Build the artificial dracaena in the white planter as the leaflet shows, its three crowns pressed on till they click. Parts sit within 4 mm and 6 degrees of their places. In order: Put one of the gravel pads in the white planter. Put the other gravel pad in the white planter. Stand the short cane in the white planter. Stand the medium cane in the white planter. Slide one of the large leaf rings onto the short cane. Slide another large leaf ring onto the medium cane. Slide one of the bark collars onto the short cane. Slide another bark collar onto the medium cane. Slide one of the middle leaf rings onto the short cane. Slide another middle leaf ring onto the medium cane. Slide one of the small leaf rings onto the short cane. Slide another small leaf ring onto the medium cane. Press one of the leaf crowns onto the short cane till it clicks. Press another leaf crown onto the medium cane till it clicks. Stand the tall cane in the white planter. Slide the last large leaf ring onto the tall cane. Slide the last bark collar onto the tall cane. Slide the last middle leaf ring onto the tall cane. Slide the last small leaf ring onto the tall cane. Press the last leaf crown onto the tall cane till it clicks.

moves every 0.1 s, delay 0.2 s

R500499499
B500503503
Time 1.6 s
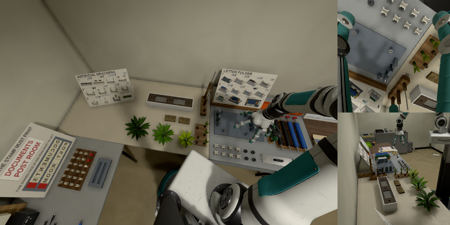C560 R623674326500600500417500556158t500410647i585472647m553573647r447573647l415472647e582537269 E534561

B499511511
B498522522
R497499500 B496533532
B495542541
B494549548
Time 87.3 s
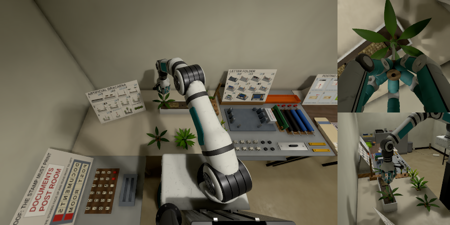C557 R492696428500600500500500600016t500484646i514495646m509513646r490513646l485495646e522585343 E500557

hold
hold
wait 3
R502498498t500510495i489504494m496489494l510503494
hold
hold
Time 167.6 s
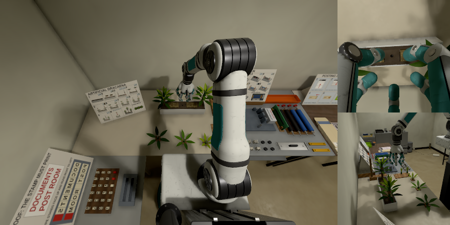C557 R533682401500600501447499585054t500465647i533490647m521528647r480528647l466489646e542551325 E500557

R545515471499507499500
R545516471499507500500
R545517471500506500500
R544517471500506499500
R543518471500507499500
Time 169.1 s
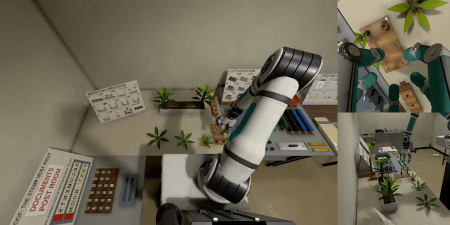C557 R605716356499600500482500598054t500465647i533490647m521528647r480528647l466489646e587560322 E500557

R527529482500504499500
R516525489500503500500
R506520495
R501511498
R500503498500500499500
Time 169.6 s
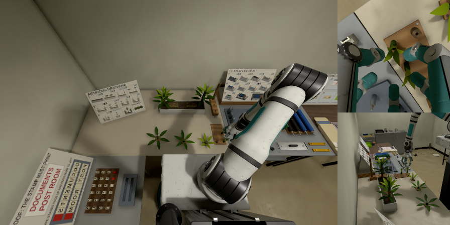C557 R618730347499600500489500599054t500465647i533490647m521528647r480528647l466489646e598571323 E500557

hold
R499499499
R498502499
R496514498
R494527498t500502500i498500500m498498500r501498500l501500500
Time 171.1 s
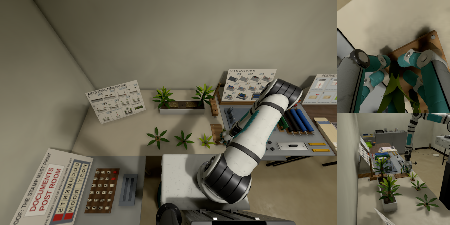C557 R617753346500600500489500599028t500479646i521493646m513518646r487518646l479493646e604591330 E500557

Rt500502501i498501501m499499501r501499501l502501501
Rt500505501i495502502m498497502r503496502l505501502
Rt500507501i491503501m495493501r505493501l509503501
Rt500505500i495501500m497496500r503496500l505502500
Rt500505499i495502499m496495499r503496499l505502499
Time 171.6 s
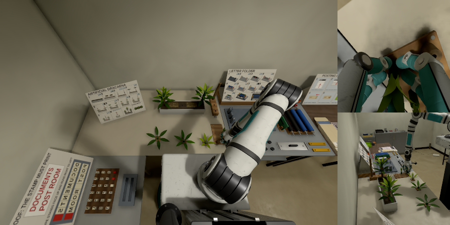C557 R617753346500600500489500599020t500483647i517495647m511515647r489515647l483494647e603591330 E500557

Rt500503498i495502497m497496497r503495497l505502497
Rt500507496i490503494m494491494r507491494l510503494
Rt500509494i486504491m492488491r509488491l514504491
hold
hold
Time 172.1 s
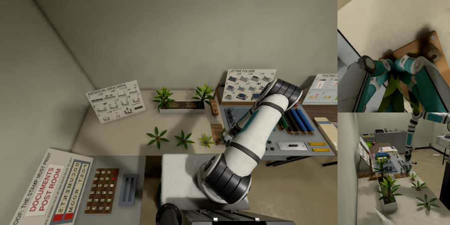C557 R617753346500600500489500599011t500487646i513496647m508511647r492511647l487496647e603591330 E500557

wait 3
R499500499
hold
hold
R499499500
hold
R499497499
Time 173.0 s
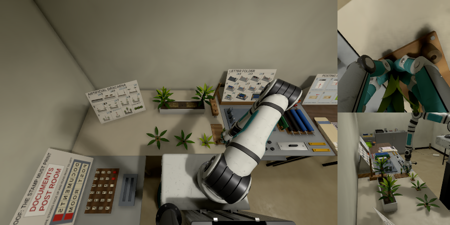C557 R617754346500600500489500599011t500487646i513496646m508511646r492511646l487496646e603591330 E500557

R499488499
R499476500
R496464506
R492457513
R488456521
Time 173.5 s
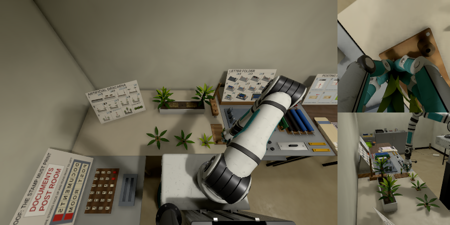C557 R617747346500600500489500599011t500487646i513496646m508511646r492511646l487496646e602587329 E500557

R485458527
R483460531
R482462533
R482464535
R481465537
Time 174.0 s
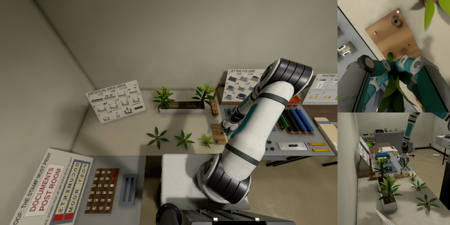C557 R610724360501600500489500599011t500487646i513496646m508511646r492511646l487496646e590569327 E500557

R480466537
R480467537
R480469538
R480469539
R480470539
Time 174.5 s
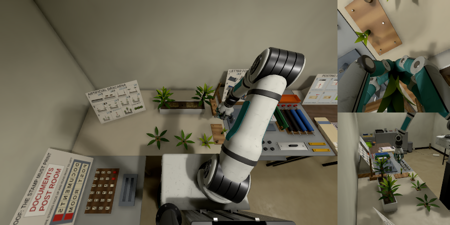C557 R599706380501600500489500599011t500487646i513496646m508511646r492511646l487496646e577560327 E500557

R480470539
R479471540
R479472540
R479473540
R479474540
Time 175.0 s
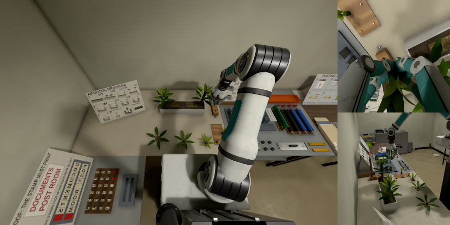C557 R588691402501600500489500599011t500487646i513496646m508511646r492511646l487496646e568558329 E500557

R479477540
R480480538
R484488531
R488497522
R495508511
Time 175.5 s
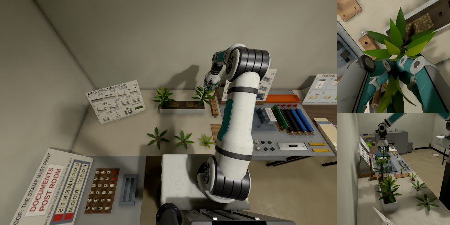C557 R577679424500600500489500599011t500487646i513496646m508511646r492511646l487496646e562564335 E500557

R499513504
R500510500
hold
R500500498501500500500
R501499498
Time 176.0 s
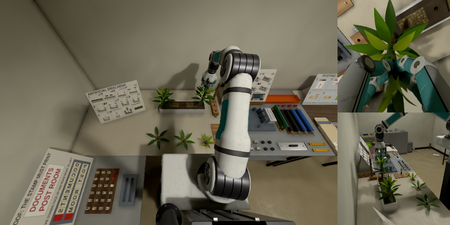C557 R574683428500600500489500599011t500487646i513496646m508511646r492511646l487496646e561570340 E500557

hold
hold
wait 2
Rm493490493r509490492l512505493
R501499498
hold
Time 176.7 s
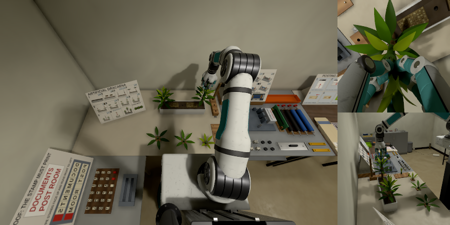C557 R575683428500600501489499599011t500487646i513496646m508511646r492511646l487496646e561570339 E500557

R501499499
hold
R502501499500499500500
R504505499501498501500
R505508499501498501500
R503508498
R501507498
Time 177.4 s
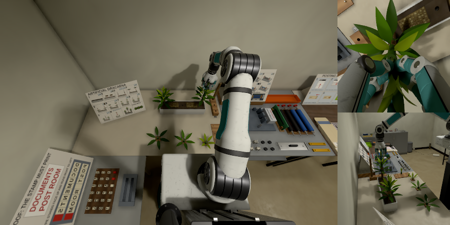C557 R576684428500600502487498599011t500487646i513496646m508511646r492511646l487496646e562571340 E500557

R501506499
R501505499
hold
hold
hold
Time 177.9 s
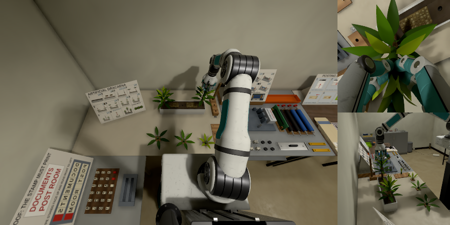C557 R576688428499600501486499599011t500487646i513496646m508511646r492511646l487496646e562573341 E500557

R500502499
R500505499
R500506499
R501505499
R501507498
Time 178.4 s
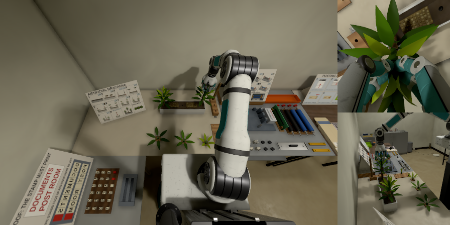C557 R576689428500600502487498599011t500487646i513496646m508511646r492511646l487496646e562573341 E500557

R500508498
R500508498
R500507498
R500503498
R500499497t500508496r508489492l512503493
R500496497
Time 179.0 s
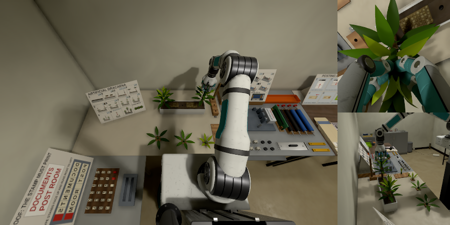C557 R576690429500600502487498599011t500487645i513496646m508511646r492511646l488496646e562574342 E500557

R501493498
hold
R500496498
hold
hold
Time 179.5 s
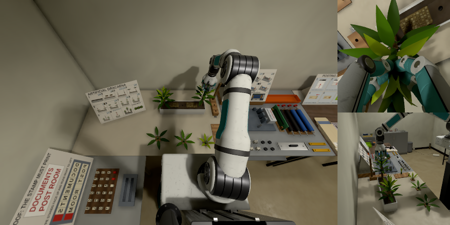C557 R576688428500600501486499599011t500487646i513496646m508511646r492511646l488496646e562573341 E500557

R501502499
R501504499t500506497i490503495m495492495r506492495l509503495
R501503499t500502499i497501498m498497498r502497498l503501498
Rt500499500i500500499m500501500r500501500l499500500
Ri501500500
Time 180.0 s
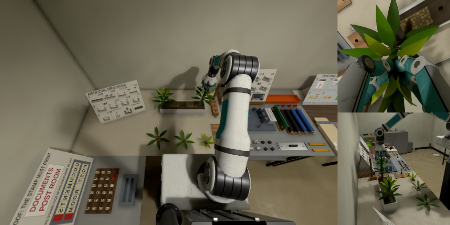C557 R576690428500600501486499599011t500486646i513496646m508511646r492511646l487496646e562573341 E500557

Rt500499500m500501500r500500499
Ri501500500m501500500r499500500l499500500
Rt500497500i503499500m502502500r498502500l497499500
Rt500494500i506498500m503504500r496505500l494498500
Ri505498500m503504500r497504500
Rr498503500
hold
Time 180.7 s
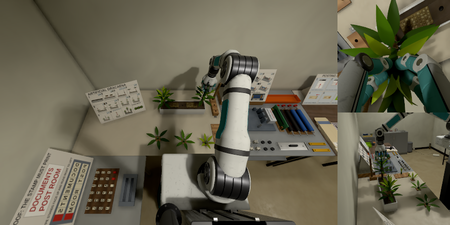C557 R576690428500600502487498599020t500482646i517495646m510514646r489514646l483495646e562573341 E500557

hold
R500493499t500498500i502499500m501502500r499502500l498499500
R500486499t500494500i505498500m503505500r497505500l495498500
R500483499t500491500i508498500m505507500r495507500l492497500
R500483499t500490500i510497500m506509500r494509500l490497500
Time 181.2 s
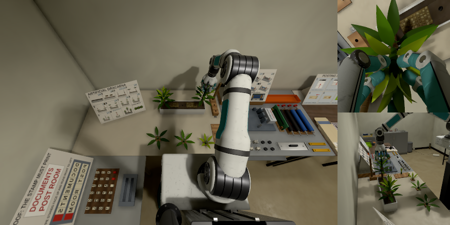C557 R576688428500600502487498599028t500478646i521493646m513518646r487518646l479493646e562573341 E500557

R500483499t500492500i509497500m506508500r495508500l491497500
R500483499m504505500
R500483499
R500484499l499500500
R501484499
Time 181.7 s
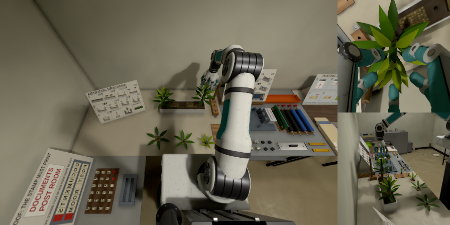C557 R576679428500600502487498599053t500466646i532489646m520528646r480528646l467489646e561569338 E500557

R501483499500499499500t500501500i499500500m499499500r500499500l501501500
R502482499500496498500t500504500i496501500m497496500r502497500l504502500
R502482501499492498500t500504500
R507484505499488496500t500504500i496502500m497496500r502497500l504501500
R512488508499484495500t500501499m499498499l502500499
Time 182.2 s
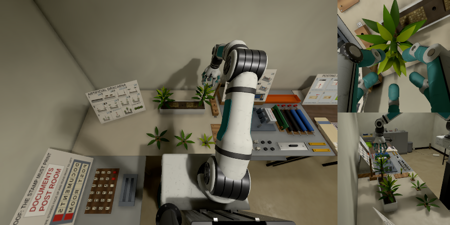C557 R576669429502600501480499598048t500469646i530490646m519525646r481526646l470491646e561565336 E500557

R514492510499482495500t500507497i490504496m494491496r506491496l511503496
R514495510499482494500t500501500i499500500m500499500r501499500l501500500
R514498509499482494500t500502500i496501499m498497499r502497499l503501499
R513499509500482494500t500506498i491503496m494493496r505493496l509503496
R514501509500482494500t500499501i501500501m500501501r499501501l499500501
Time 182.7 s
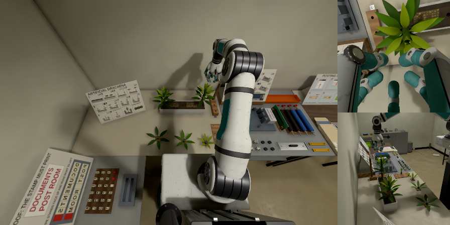C557 R583666434510599501454504588037t500473645i525492645m515520645r484522645l476492645e561568338 E500557

R513501508499482494500i505498503m503505503r497504503l495498503
R513501508499483494500t500495502
R513502508500483494500
R513502509500482494500
R513503508499482494500i501500500l499500500
